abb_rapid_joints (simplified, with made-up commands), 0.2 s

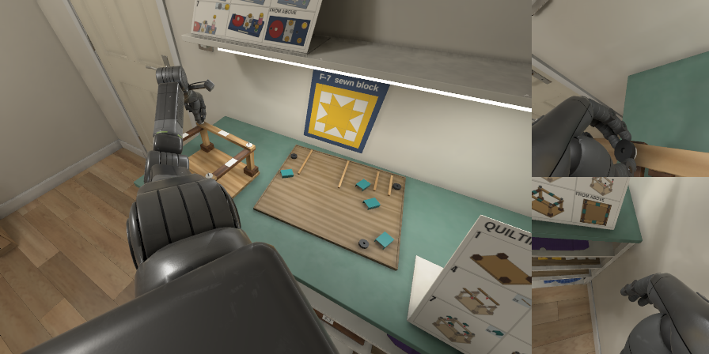R joints 119 101 -112 137 -105 82 -133, 277 -375 204, -25 4 -97, 95 -16 -26, 96, tips 15 -12 123, 21 106 124, 4 106 125, -13 107 122, -28 104 102. L joints -10 59 72 62 32 -77 -6, 154 863 168, 0 1 -100, -48 -88 -1, 19, tips 16 -30 124, 24 -64 125, 6 -64 125, -10 -40 64, -21 -39 58. Torso joints 365. Base. Head 62 46. Camera 28 73 619, 32 61 -72, 88 -47 0
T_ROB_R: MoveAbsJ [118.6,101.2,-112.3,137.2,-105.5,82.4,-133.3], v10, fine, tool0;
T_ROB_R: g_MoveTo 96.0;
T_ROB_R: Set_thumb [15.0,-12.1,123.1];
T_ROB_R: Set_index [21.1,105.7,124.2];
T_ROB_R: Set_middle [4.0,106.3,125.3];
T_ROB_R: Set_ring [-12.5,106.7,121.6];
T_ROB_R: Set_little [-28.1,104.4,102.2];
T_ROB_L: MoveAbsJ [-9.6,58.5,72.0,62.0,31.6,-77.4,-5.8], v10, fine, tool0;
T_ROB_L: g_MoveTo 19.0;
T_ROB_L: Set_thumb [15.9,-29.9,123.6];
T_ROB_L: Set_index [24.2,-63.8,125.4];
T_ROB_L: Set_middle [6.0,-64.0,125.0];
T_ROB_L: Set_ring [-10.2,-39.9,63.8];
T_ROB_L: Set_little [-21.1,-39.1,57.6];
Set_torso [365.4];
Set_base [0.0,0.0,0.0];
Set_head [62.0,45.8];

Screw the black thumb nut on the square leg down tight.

T_ROB_L: MoveAbsJ [-10.1,61.2,74.3,55.8,39.3,-77.7,-20.4], v150, fine, tool0;
T_ROB_L: g_MoveTo 4.0;
T_ROB_L: Set_thumb [19.4,-64.6,108.2];
T_ROB_L: Set_index [21.2,-43.8,118.4];
T_ROB_L: Set_middle [5.5,-47.2,116.8];
T_ROB_L: Set_ring [-10.2,-39.9,60.8];
T_ROB_L: Set_little [-20.1,-40.1,54.6];
Set_base [0.0,0.1,0.0];
